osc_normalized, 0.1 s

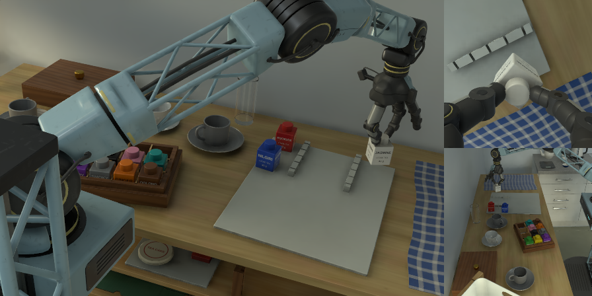R 855 -456 140, 6 -4 -100, 89 -46 7, 26, tips 0 -26 175, 30 106 170, 0 23 177, -30 106 171. Base. Camera -494 -529 849, 79 31 -53, 40 -91 7

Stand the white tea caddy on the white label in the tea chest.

[-0.053, 0.123, 0.085, -0.002, -0.003, -0.014, 0.85, 0.000, 0.006, -0.006, 0.000, -0.013, 0.008, 0.000, -0.011, -0.005, 0.000, -0.012, 0.002, 0.000, 0.000, 0.000]
